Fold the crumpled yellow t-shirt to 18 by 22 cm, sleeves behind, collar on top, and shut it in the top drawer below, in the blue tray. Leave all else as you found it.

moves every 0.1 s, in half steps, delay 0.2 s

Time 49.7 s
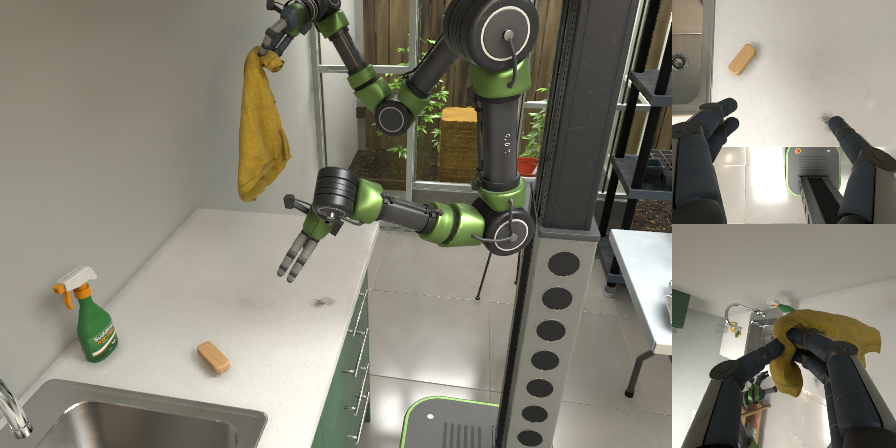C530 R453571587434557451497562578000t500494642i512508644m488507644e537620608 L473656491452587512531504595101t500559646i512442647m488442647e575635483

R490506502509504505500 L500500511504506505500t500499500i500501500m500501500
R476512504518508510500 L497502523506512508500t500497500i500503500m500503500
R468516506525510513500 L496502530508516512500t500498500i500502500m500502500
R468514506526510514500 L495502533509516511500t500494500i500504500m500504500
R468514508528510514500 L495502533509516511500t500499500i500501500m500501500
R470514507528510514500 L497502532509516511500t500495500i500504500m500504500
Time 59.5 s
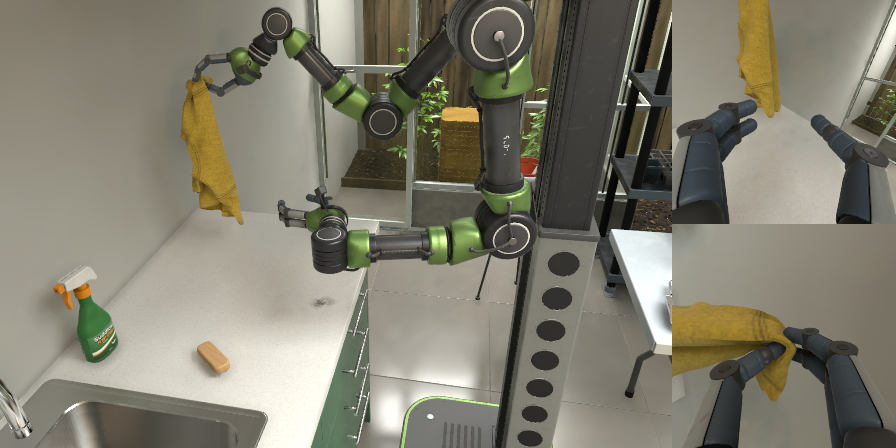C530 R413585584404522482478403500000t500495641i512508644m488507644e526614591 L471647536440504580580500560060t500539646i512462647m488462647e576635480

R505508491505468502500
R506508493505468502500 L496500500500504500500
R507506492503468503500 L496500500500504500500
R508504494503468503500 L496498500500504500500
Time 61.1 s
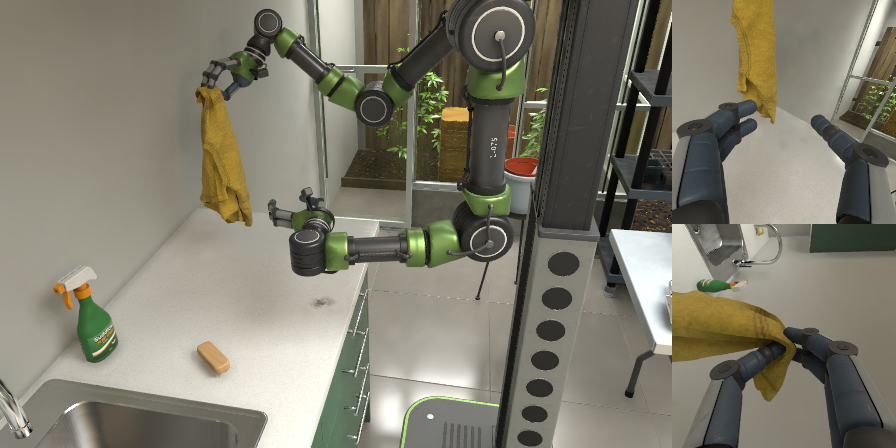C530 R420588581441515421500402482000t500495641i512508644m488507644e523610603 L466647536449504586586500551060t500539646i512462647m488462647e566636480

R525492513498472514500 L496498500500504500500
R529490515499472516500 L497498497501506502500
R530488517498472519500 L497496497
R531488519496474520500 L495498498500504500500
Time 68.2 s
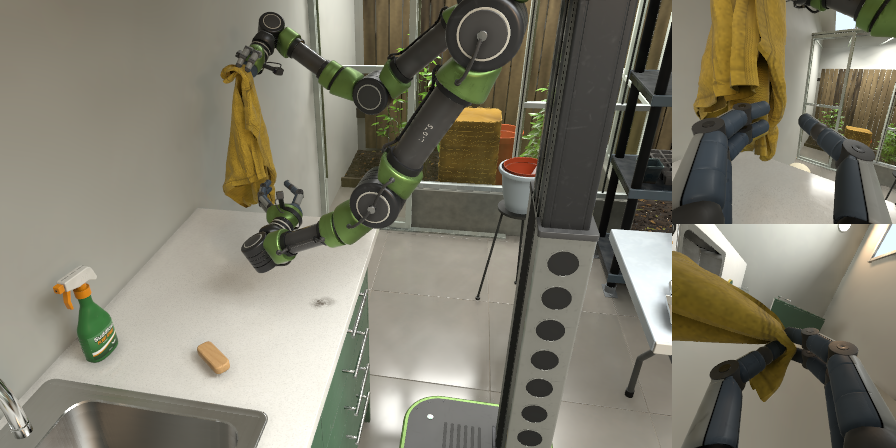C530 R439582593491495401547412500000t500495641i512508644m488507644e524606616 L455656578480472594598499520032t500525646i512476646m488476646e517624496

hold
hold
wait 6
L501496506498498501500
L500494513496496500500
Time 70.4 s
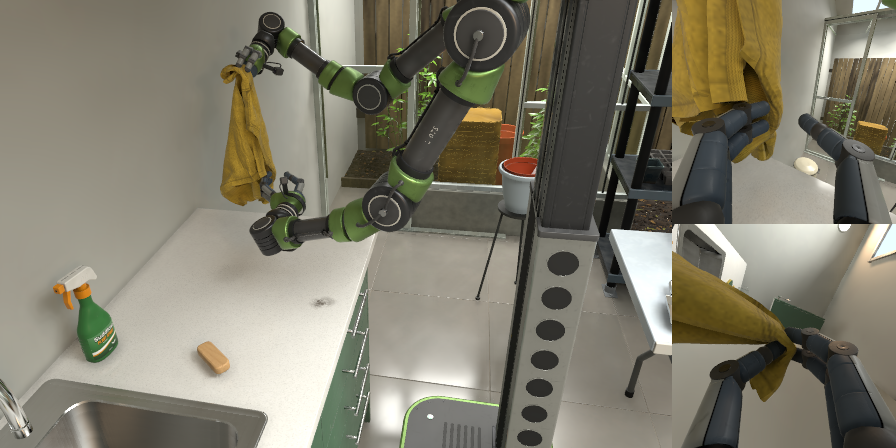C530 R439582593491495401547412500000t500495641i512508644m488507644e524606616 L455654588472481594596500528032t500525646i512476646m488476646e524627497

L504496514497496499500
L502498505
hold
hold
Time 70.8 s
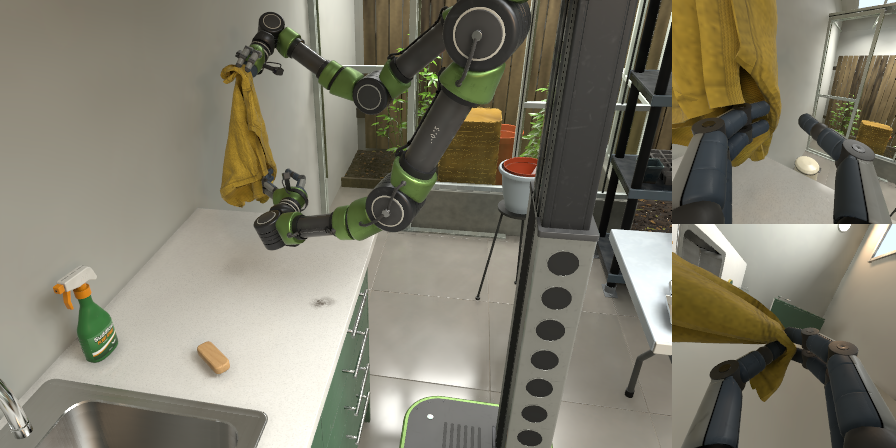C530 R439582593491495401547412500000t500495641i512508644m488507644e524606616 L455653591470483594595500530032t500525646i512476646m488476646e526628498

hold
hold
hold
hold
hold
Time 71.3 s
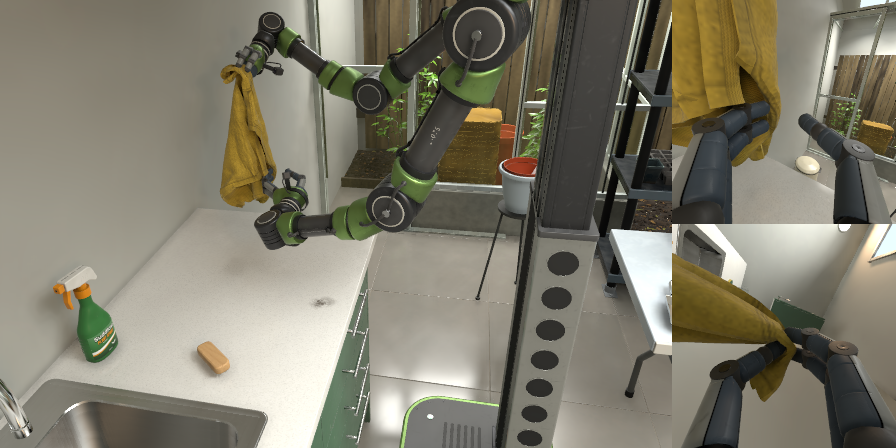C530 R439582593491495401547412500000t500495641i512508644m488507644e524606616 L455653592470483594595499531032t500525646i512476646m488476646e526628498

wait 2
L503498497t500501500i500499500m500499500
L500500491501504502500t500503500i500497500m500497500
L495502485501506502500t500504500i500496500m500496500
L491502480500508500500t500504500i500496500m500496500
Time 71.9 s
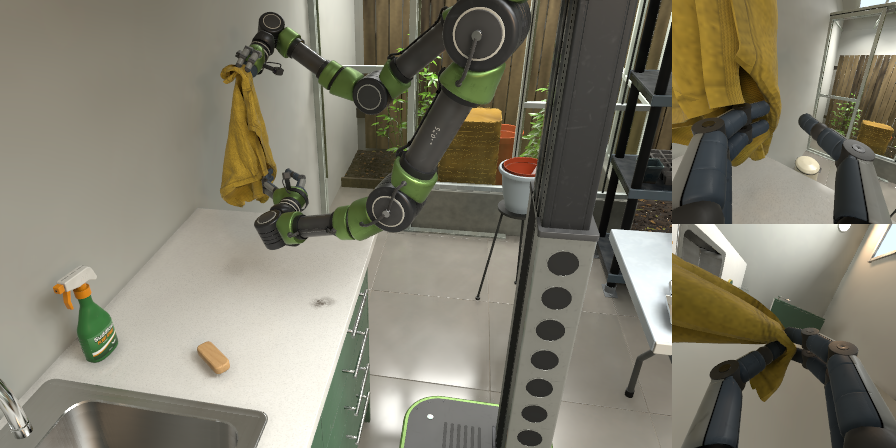C530 R439582593491495401547412500000t500495641i512508644m488507644e524606616 L455653591470483594595499531032t500525646i512476646m488476646e526628498

L490502483500508500500t500504500i500496500m500496500
L492500486t500504500i500496500m500496500
L490500493t500504500i500496500m500496500
L489498496t500503500i500496500m500496500
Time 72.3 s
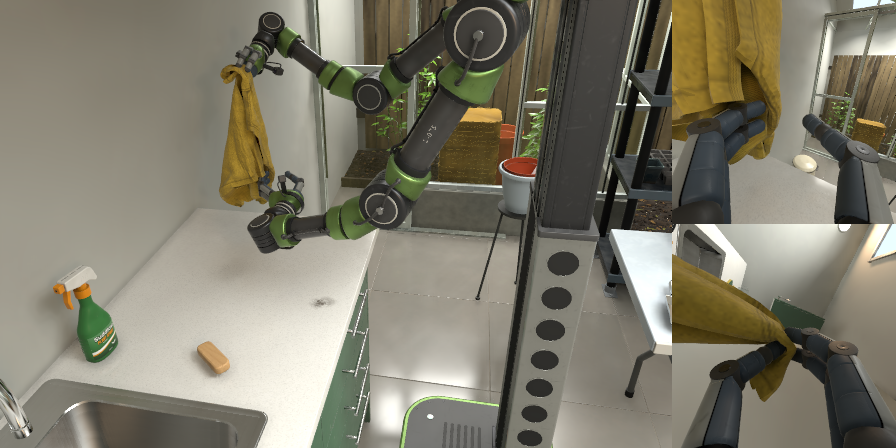C530 R439582593491495401547412500000t500495641i512508644m488507644e524606616 L453654589474482595596500526042t500530646i512471646m488471646e523626498

L489498500t500504500i500496500m500496500
L489498500
L488498503t500504500i500496500m500496500
L490498502t500503500
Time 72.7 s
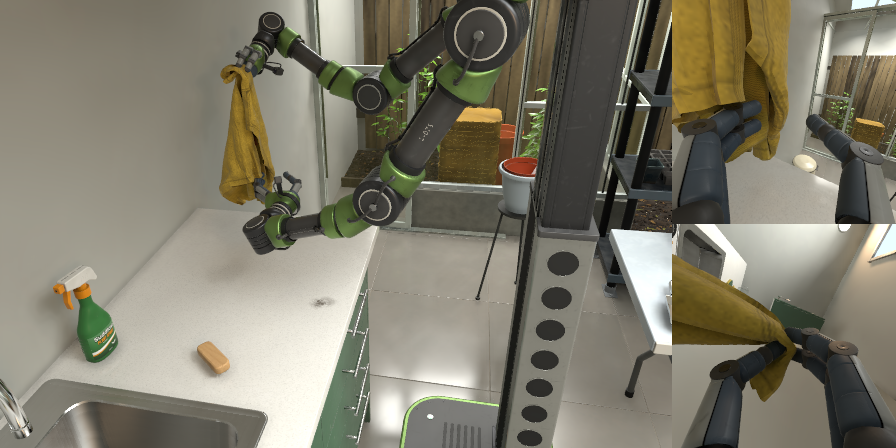C530 R439582593491495401547412500000t500495641i512508644m488507644e524606616 L451654589475482595597500526050t500534646i512467646m488467646e519625499

L490498502
hold
Li500499500m500499500
hold
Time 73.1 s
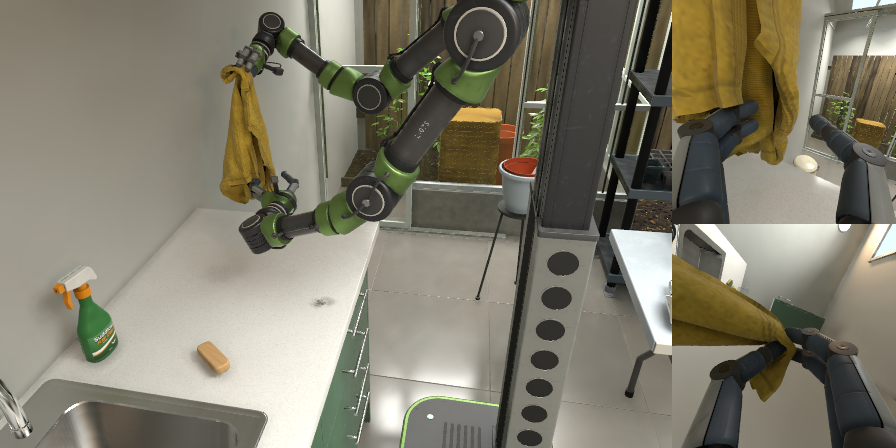C530 R439582593491495401547412500000t500495641i512508644m488507644e524606616 L449654589475482595597500526056t500537646i512464646m488464646e516623500

hold
hold
hold
hold
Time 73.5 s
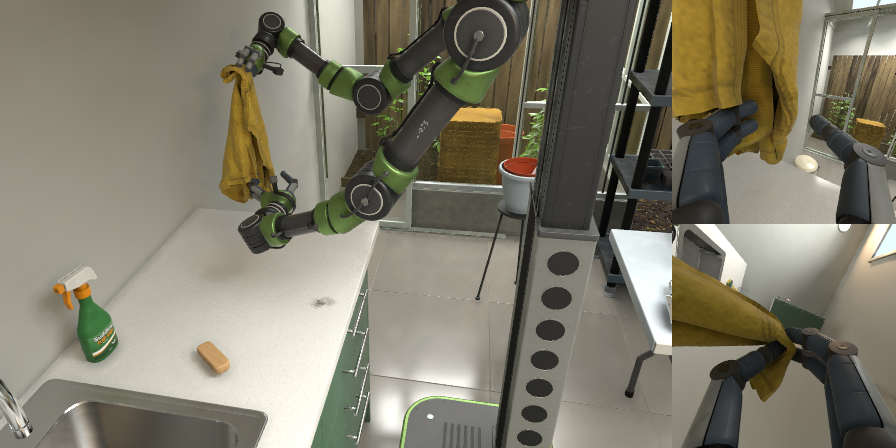C530 R439582593491495401547412500000t500495641i512508644m488507644e524606616 L449654589475482595597500526057t500538646i512463646m488463646e515622500

hold
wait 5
L502498504t500498500i500503500m500503500
L501496508t500495499i500504500m500504500
L501494513t500497500i500503500m500503500
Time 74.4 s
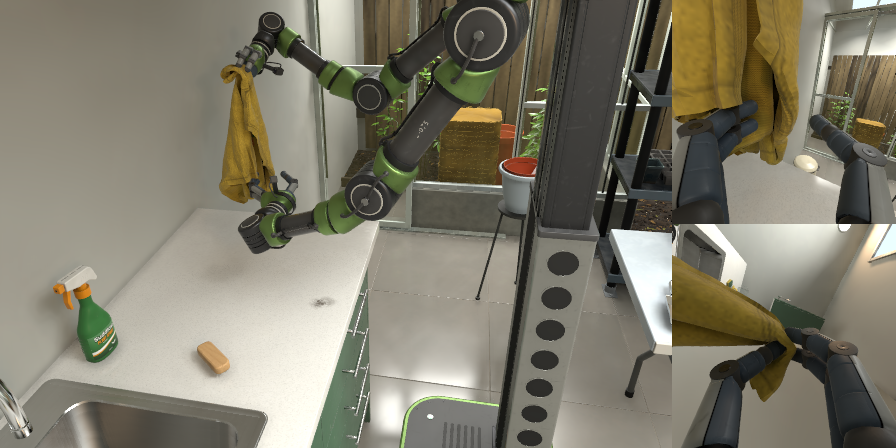C530 R439582593491495401547412500000t500495641i512508644m488507644e524606616 L449654589475482595597500526057t500538646i512463646m488463646e515622500

L501494513t500495500i500504500m500504500
L501494513t500485497i500512498m500512498
L501496513t500495500i500505500m500505500
Lt500494499i500505499m500505499
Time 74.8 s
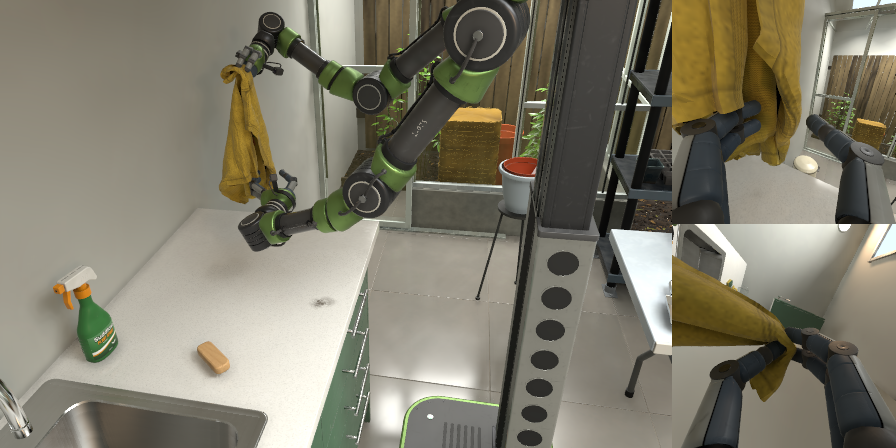C530 R439582593491495401547412500000t500495641i512508644m488507644e524606616 L448654592475482595597500526048t500533645i512468646m488468646e515622502

Lt500504502i500498501m500498501
Lt500503501i500499501m500499501
L504496498t500500501i500501501m500501501
Lt500494499i500504500m500504500
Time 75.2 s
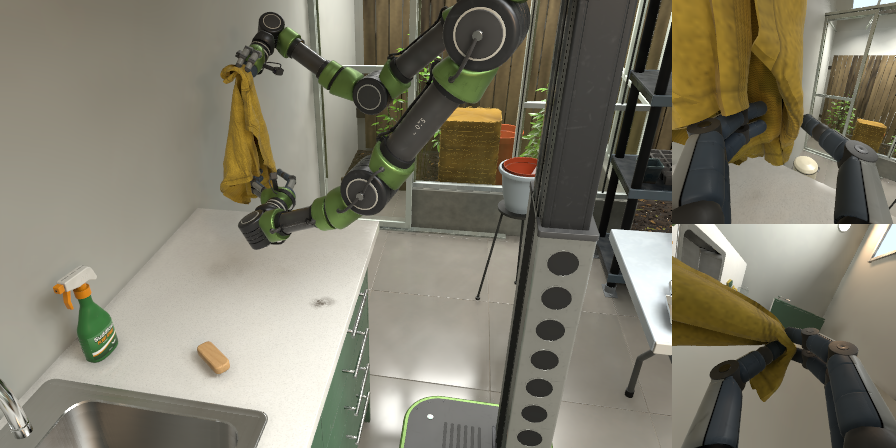C530 R439582593491495401547412500000t500495641i512508644m488507644e524606616 L448654593475482595597500526037t500527645i512473646m488473646e514621503

Lt500487497i500509498m500509498
Lt500499500i500501500m500501500
Lt500497499i500504499m500504499
Lt500494499i500507499m500507499
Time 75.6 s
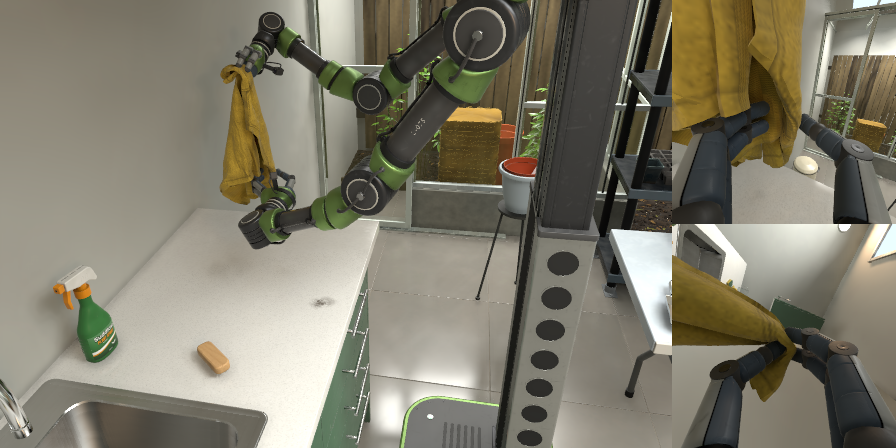C530 R439582593491495401547412500000t500495641i512508644m488507644e524606616 L448654593475482595597500526025t500520644i512478646m488478646e514621503

Lt500488496i500511497m500511497
Lt500481492i500515495m500515495
Lt500481492i500516495m500516495
Lt500487495
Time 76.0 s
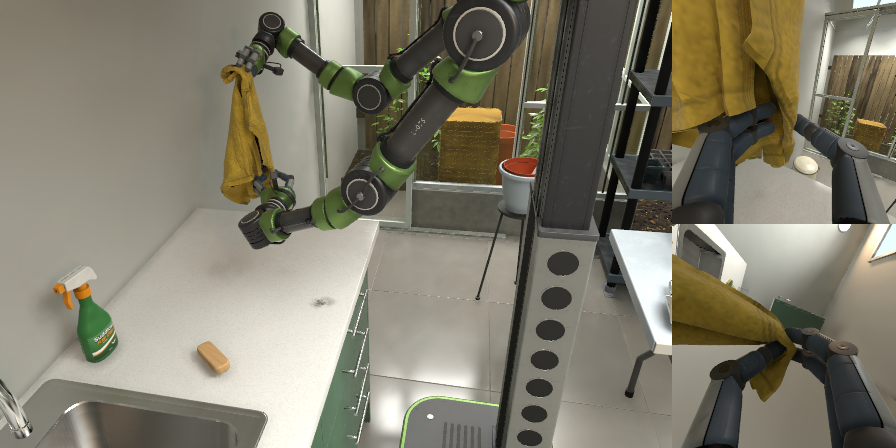C530 R439582593491495401547412500000t500495641i512508644m488507644e524606616 L448654593475482595597500526011t500513642i512485644m488485644e514621503

Lt500492497i500509498m500509498
hold
Lt500494498i500507498m500507498
Lt500495500i500505499m500505499
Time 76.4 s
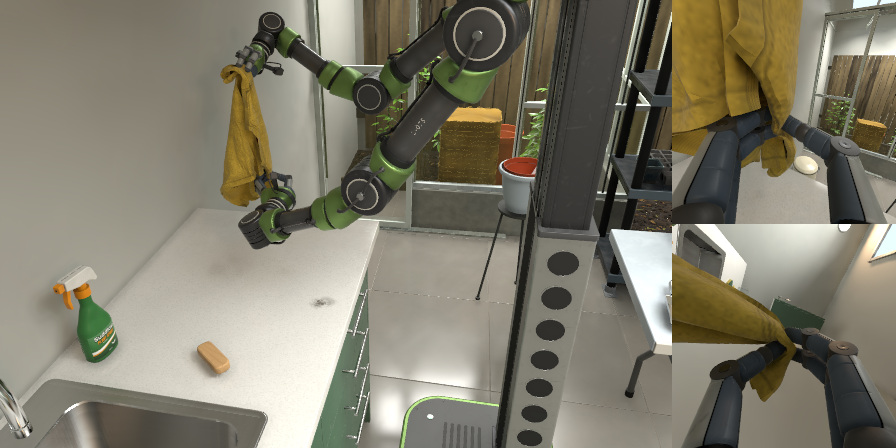C530 R439582593491495401547412500000t500495641i512508644m488507644e524606616 L448654593475482595597500526000t500504639i512492643m488492643e514621503

Lt500498500i500503499m500503499
Lt500500501i500502500m500502500
Lt500502502i500501500m500501500
Lt500503503i500499501m500499501
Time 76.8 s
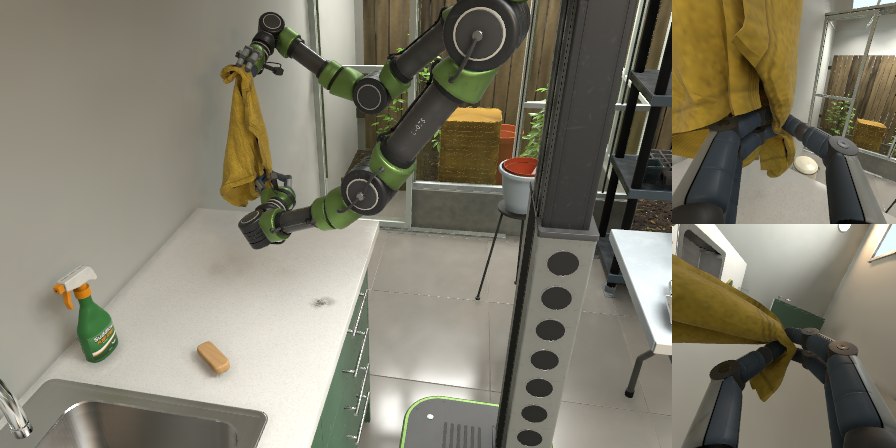C530 R439582593491495401547412500000t500495641i512508644m488507644e524606616 L448654593475482595597500526000t500504641i512492644m488492644e514621503

Lt500504503
Li500499501m500499501
L503496497i500499501m500499501
Lt500501501i500499501
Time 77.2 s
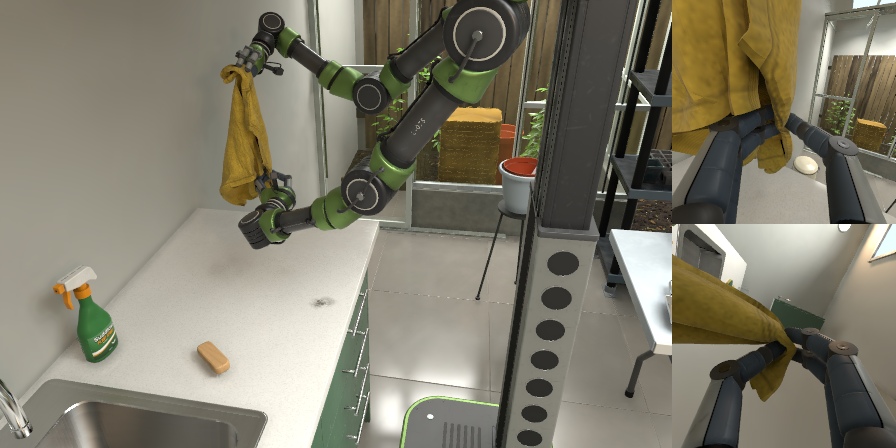C530 R439582593491495401547412500000t500495641i512508644m488507644e524606616 L448654593475482595597500526000t500508644i512491645m488491645e514621503

Lt500501501
hold
hold
Lt500498499i500501500m500501500
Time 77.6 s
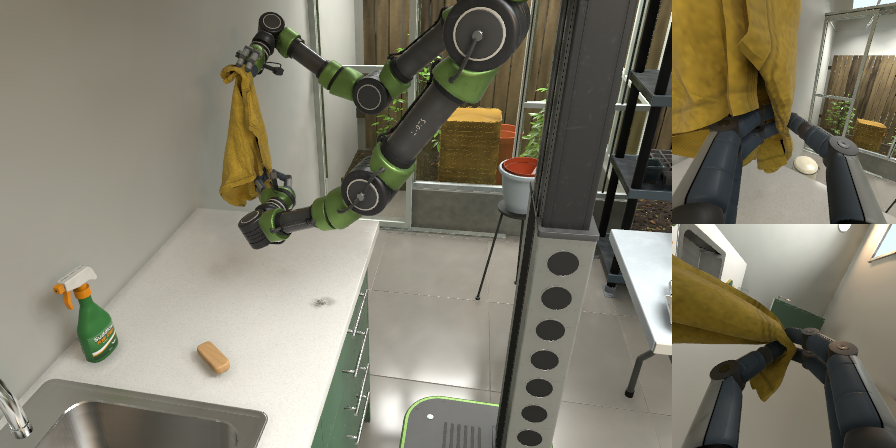C530 R439582593491495401547412500000t500495641i512508644m488507644e524606616 L448654593475482595597500526003t500510645i512490646m488490646e514621503

Lt500489495i500508497m500508497
Lt500479488i500517492m500516492
Lt500474483i500522488m500522488
hold
Lm500520490
hold
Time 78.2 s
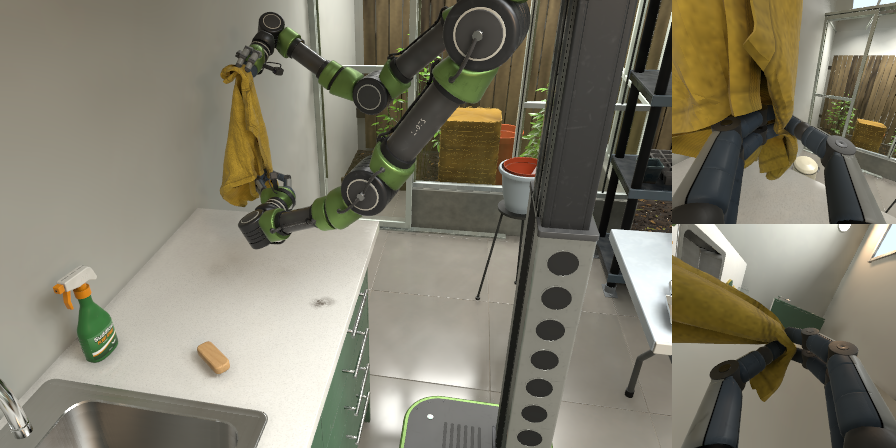C530 R439582593491495401547412500000t500495641i512508644m488507644e524606616 L448654593475482595597500526000t500504642i512493645m488494644e514621503

hold
hold
hold
hold
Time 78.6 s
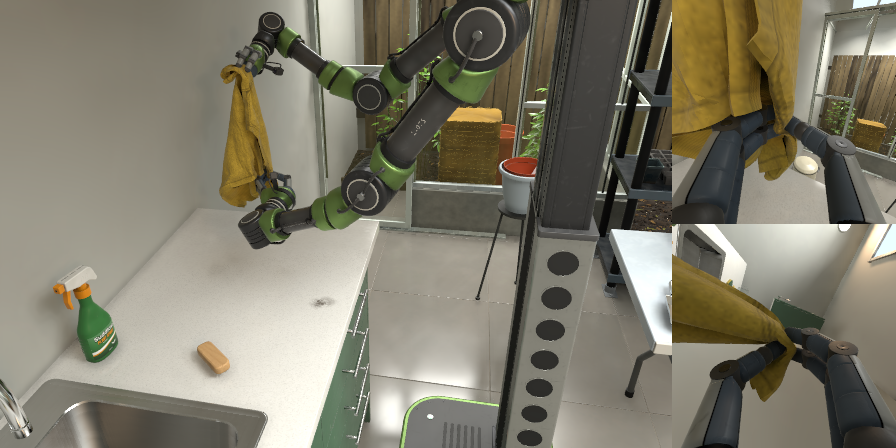C530 R439582593491495401547412500000t500495641i512508644m488507644e524606616 L448654593475482595597500526000t500504642i512493645m488494644e514621503

hold
R507502501498510495500 L508490479493492510500
R510508507498520490500 L514480458487486519500
R515512509496528486500 L520474443483480525500
R517510508496530486500 L520468438482478528500
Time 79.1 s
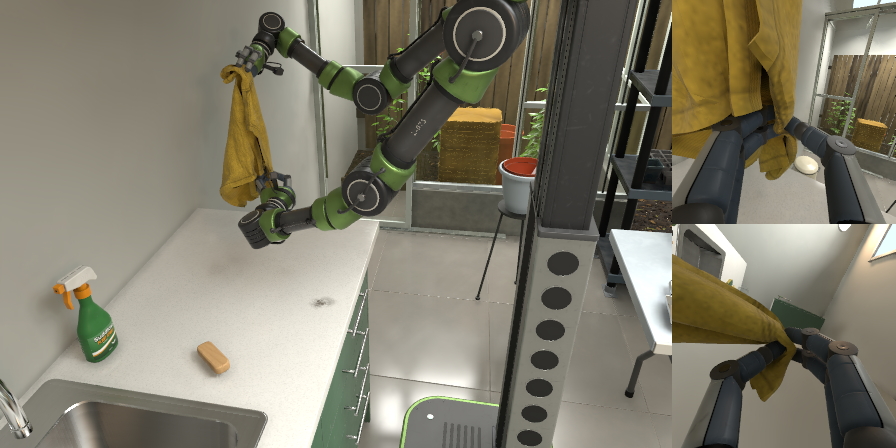C530 R439582594489494401546411500000t500495641i512508644m488507644e524607616 L448653593474483595596501527000t500504642i512493645m488494644e515622502

R515510509496532486500 L520468438483476530500
R513512509496530486500 L517470440483476530500
R511514510495530485500 L515472441482476528500
R511514510495530485500 L514472443482476528500
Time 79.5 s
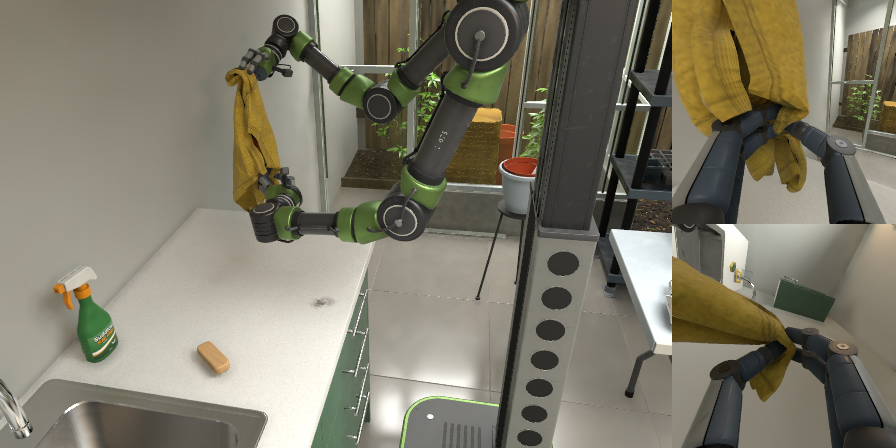C530 R440584595472494404538408495000t500495641i512508644m488507644e531614615 L451649583464488593591520537000t500504642i512493645m488494644e533631492

R513512509495530485500 L515470445482478528500
R517510508496530486500 L513468446483478530500
R518510505496530486500 L511464447483478530500
R517510503494530487500 L509464448482478528500
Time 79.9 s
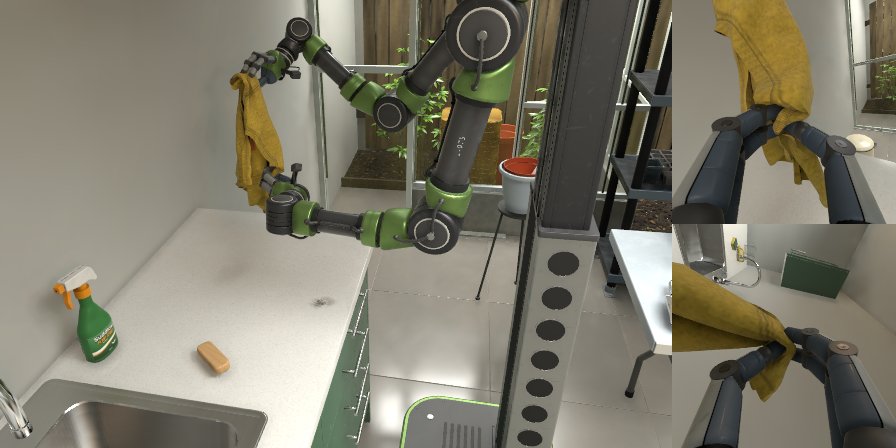C530 R442587598454494411528404491000t500495641i512508644m488507644e538619612 L453644573453492588579539546000t500504642i512493645m488494644e546635485

R516510501494528487500 L505460449480480524500
R516510501493526490500 L502460451479484523500
R517508499492524493500 L496456453479488521500
R519508498492522493500 L495456454478490519500
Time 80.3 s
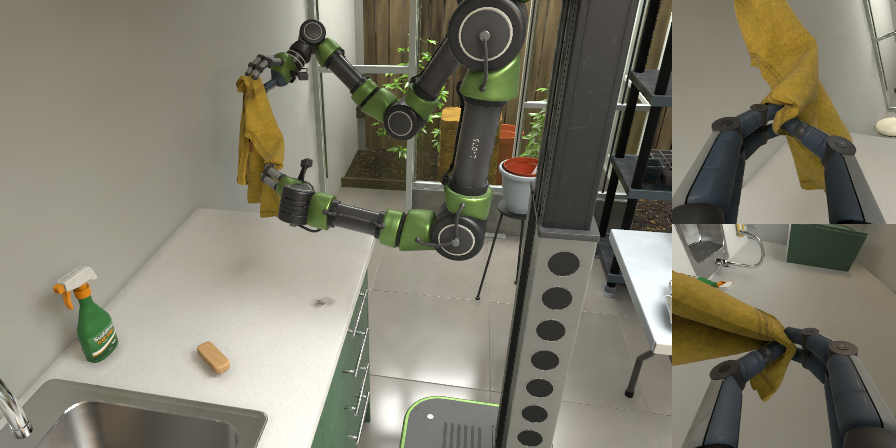C530 R444589599438496421519402490000t500495641i512508644m488507644e544624609 L454638564444492582565557550000t500504642i512493645m488494644e556636482

R521508497492522493500 L492452458477490517500
R520508495492522493500 L493452459477490517500
R522508495493522494500 L491450460478490519500
R522506495495522494500 L491448460478490519500
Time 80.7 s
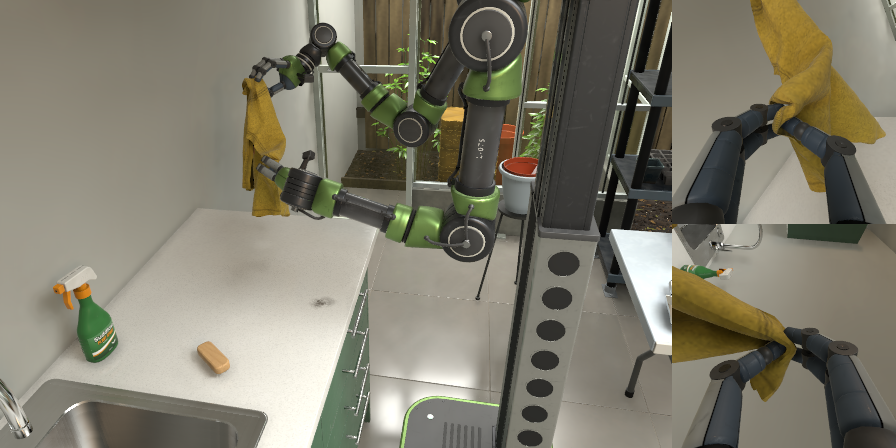C530 R446591599427496431512401492000t500495641i512508644m488507644e551627605 L452631556439496579554571545000t500504642i512494644m488494644e559636480

R522506495495522494500 L488448459480490518500
R519506494492522493500 L488448459480490518500
R520508495492522493500 L488448459478490519500
R520506495492524493500 L489448461478490519500
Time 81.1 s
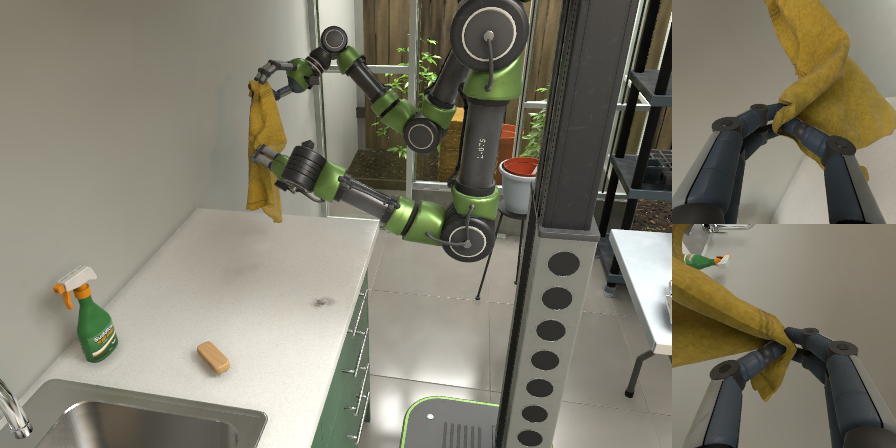C530 R449592599419497442507400495000t500495641i512507644m488507644e557630601 L450622549435500576543582538000t500504642i512494644m488494644e559636481

R522506495492524493500 L487448462477490517500
R521506493493522494500 L487448462478490519500
R522508495495522494500 L489448461478490519500
R521508493494522492500 L489448461478490519500
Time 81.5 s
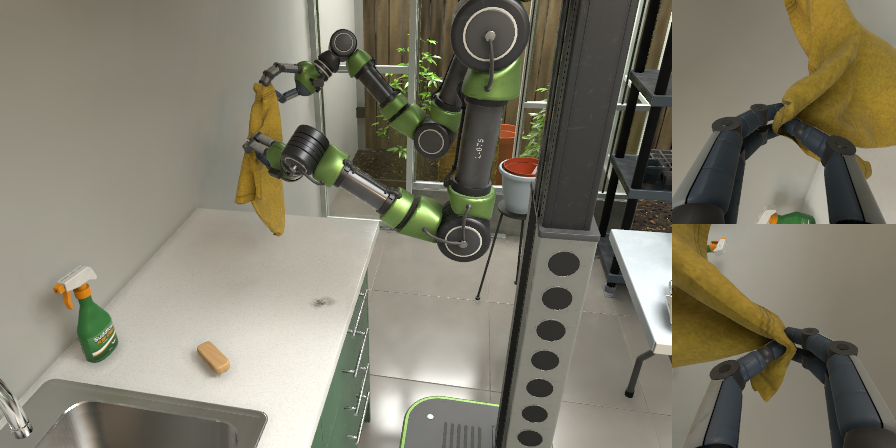C530 R452594598411498454502400499000t500495641i512507644m488507644e563633598 L448614542430502572532590528000t500504642i512494644m488494644e556636481

R520506495492522493500 L489448461478490519500
R520506495492522493500 L489450461477488517500
R520506495493522494500 L489450461477488517500
R520506495493522494500 L490452463479490516500
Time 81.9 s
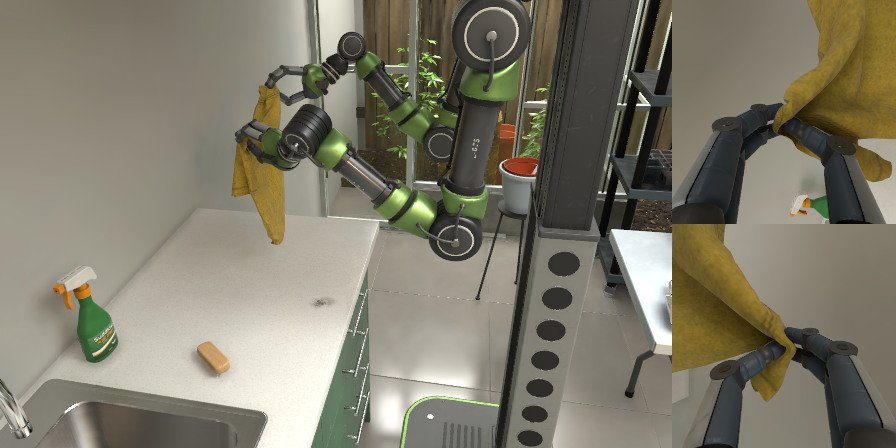C530 R455595598406501467498400503000t500495641i512507644m488507644e568634594 L445605535426503567520597517000t500504642i512494644m488494644e552636482

R514504496496516495500 L493466475486494513500
L499480487493496508500
hold
hold
